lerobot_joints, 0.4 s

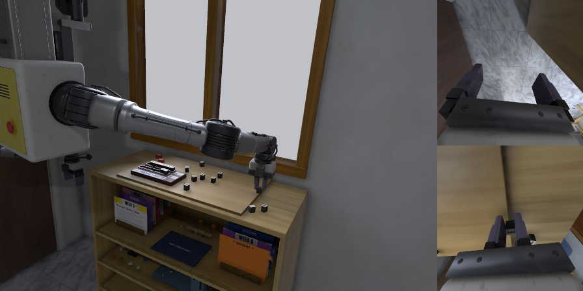R joints 71 60 -85 67 85 -76 -7, 561 -537 851, 0 0 -100, 24 -97 0, 19. L joints -18 45 -12 120 36 -87 29, 278 352 694, 0 0 -100, 0 -100 0, 94. Torso joints 314. Base. Camera -394 -975 1326, 79 54 -29, 58 -81 6
{"right_j1.pos": 71.0, "right_j2.pos": 60.0, "right_j3.pos": -84.7, "right_j4.pos": 66.9, "right_j5.pos": 85.4, "right_j6.pos": -75.9, "right_j7.pos": -6.9, "right_grip.pos": 20, "left_j1.pos": -18.0, "left_j2.pos": 45.1, "left_j3.pos": -12.4, "left_j4.pos": 120.4, "left_j5.pos": 36.4, "left_j6.pos": -87.4, "left_j7.pos": 29.3, "left_grip.pos": 100, "t1.pos": 314.0, "forward.pos": 0.0, "left.pos": 0.0, "turn_left.pos": 0.0}

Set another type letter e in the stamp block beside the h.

{"right_j1.pos": 72.8, "right_j2.pos": 63.1, "right_j3.pos": -87.4, "right_j4.pos": 90.6, "right_j5.pos": 81.9, "right_j6.pos": -77.6, "right_j7.pos": -6.3, "right_grip.pos": 0, "left_j1.pos": -18.0, "left_j2.pos": 45.0, "left_j3.pos": -12.4, "left_j4.pos": 120.3, "left_j5.pos": 36.3, "left_j6.pos": -87.4, "left_j7.pos": 29.3, "left_grip.pos": 100, "t1.pos": 314.9, "forward.pos": 0.0, "left.pos": 0.0, "turn_left.pos": 0.0}
